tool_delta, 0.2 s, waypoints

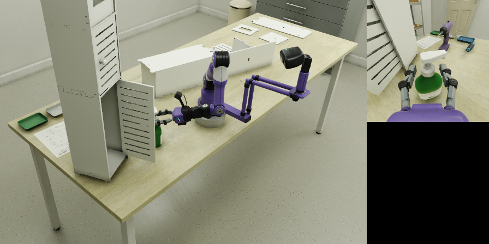R -90 915 1279, -97 24 5, 5 0 100, 52. Camera 1043, 1 59 81, 100 -2 0

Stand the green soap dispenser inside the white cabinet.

R500500500500500500460
